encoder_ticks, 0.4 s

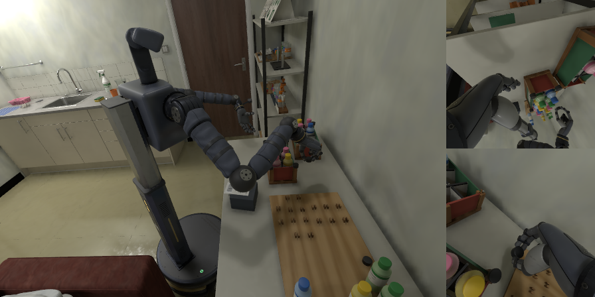R joints -6 54 13 108 30 -79 45, 461 -530 954, 0 0 -100, 77 -63 0, 20, tips 15 29 124, 24 64 125, 6 64 125, -10 43 56, -22 42 51. L joints 68 10 -85 46 -46 67 -88, 575 -93 972, -28 -96 7, 9 5 99, 96, tips 15 12 123, 21 -106 124, 4 -106 125, -13 -107 122, -28 -104 102. Torso joints 772. Base. Camera -310 -907 1572, 51 67 -54, 73 -67 -13
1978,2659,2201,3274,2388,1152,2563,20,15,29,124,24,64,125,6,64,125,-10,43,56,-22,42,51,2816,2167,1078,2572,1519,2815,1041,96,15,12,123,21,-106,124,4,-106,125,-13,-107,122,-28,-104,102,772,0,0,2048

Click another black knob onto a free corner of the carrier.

2184,2637,2006,3214,2433,1185,2442,5,16,41,120,23,59,123,6,58,123,-11,43,56,-22,42,50,2816,2167,1078,2572,1520,2816,1041,96,15,12,123,21,-106,124,4,-106,125,-13,-107,122,-28,-104,102,772,0,0,2048
